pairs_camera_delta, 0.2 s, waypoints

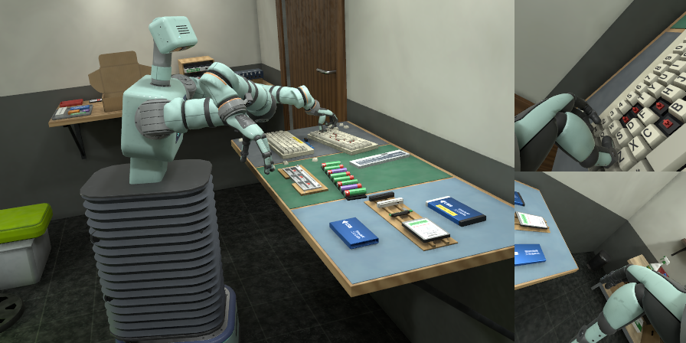R -3 -19 1097, 9 93 35, 60 23 -77, 81, tips 13 -10 103, 18 89 104, 3 90 105. L 296 -168 2002, 21 89 40, -85 37 -38, 13, tips 15 -21 92, 14 -57 91, 5 -37 62. Base. Camera 1413, -9 -93 -35

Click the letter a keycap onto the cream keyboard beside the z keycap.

R: position x=+1 y=-1 z=+0 rotation rx=+0.0 ry=+0.0 rz=-0.1 thumb thumb_x=+0 thumb_y=+0 thumb_z=+0 | L: position x=-2 y=-24 z=-9 rotation rx=-2.5 ry=-1.3 rz=+4.3 grip=+11 thumb thumb_x=+3 thumb_y=+12 thumb_z=+5 index index_x=+0 index_y=-1 index_z=+0 middle middle_x=+0 middle_y=+0 middle_z=+0 | base forward=+0 left=+0 turn_left=+0.0
